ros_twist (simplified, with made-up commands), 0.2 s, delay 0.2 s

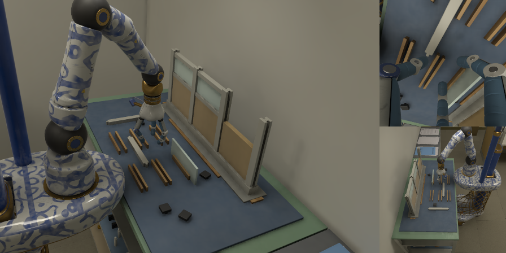R 371 128 120, 2 -1 -100, 100 0 2, 53, tips 0 -34 147, 30 17 146, -30 17 146. Base. Camera -46 -853 818, 43 74 -51, 89 -46 9

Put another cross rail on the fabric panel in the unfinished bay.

twist: {linear: {x: -0.022, y: 0.045, z: -0.063}, angular: {x: 0.01, y: 0.02, z: 0.00}}
gripper: {position: 0.053}
thumb: {thumb_x: 0.000, thumb_y: 0.000, thumb_z: 0.000}
index: {index_x: 0.000, index_y: 0.000, index_z: 0.000}
middle: {middle_x: 0.000, middle_y: 0.000, middle_z: 0.000}
cmd_vel: {linear: {x: 0.000, y: 0.000}, angular: {z: 0.00}}
